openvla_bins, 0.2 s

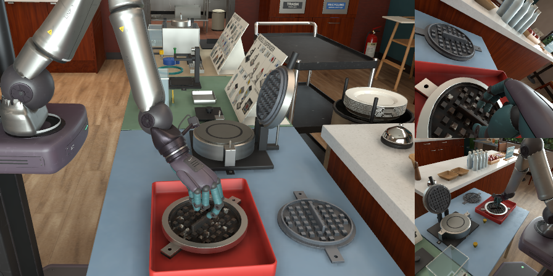R -5 163 875, 4 92 40, 81 20 -55, 27, tips 15 24 124, 24 65 125, 6 66 125, -10 41 65, -22 40 57. Base. Camera 581, 2 -90 -44

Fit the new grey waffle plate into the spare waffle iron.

151 110 121 129 106 119 60 128 131 128 128 128 128 128 128 128 128 128 128 128 128 129 128 128 128
